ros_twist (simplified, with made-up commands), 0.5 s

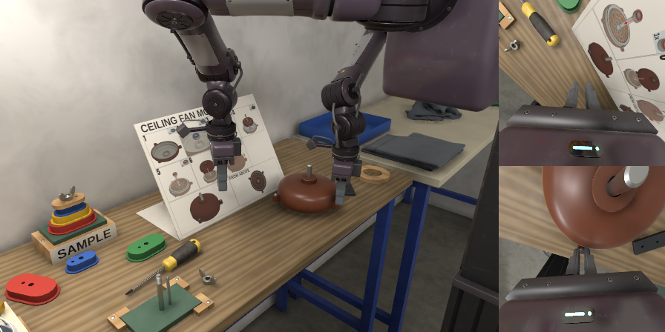R 288 -64 51, 0 0 -100, 44 -90 0, 8. L 453 208 132, 0 -1 -100, 81 -59 1, 13. Base. Camera -215 796 577, 64 -65 -41, -71 -70 1

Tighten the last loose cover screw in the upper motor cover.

right_twist: {linear: {x: 0.001, y: 0.010, z: -0.001}, angular: {x: 0.00, y: 0.00, z: -1.70}}
right_gripper: {position: 0.023}
left_twist: {linear: {x: 0.000, y: 0.000, z: 0.000}, angular: {x: 0.00, y: 0.00, z: 0.00}}
left_gripper: {position: 0.013}
cmd_vel: {linear: {x: 0.000, y: 0.000}, angular: {z: 0.000}}
